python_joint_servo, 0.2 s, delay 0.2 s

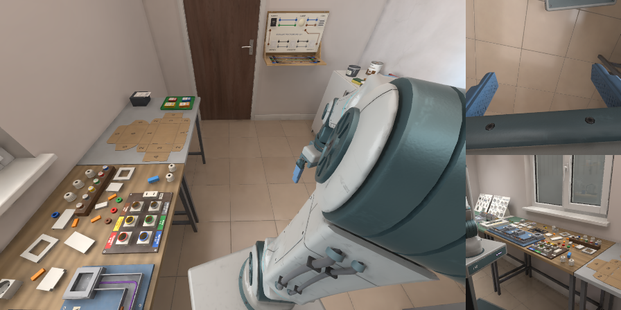R joints 22 -9 -25 127 -4 61 -44, 261 -235 253, 0 0 -100, 0 100 0, 110. Torso joints 500. Base. Camera 2 124 695, 68 -22 -70, -31 -95 0
arm.servo_j([0.376, -0.158, -0.441, 2.215, -0.076, 1.071, -0.775])
arm.gripper.move(0.110)
torso.move(0.500)
base.move(0.000, 0.000, 0.000)

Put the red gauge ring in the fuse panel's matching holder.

arm.servo_j([0.374, -0.158, -0.438, 2.214, -0.076, 1.071, -0.771])
base.move(0.020, 0.001, 0.124)
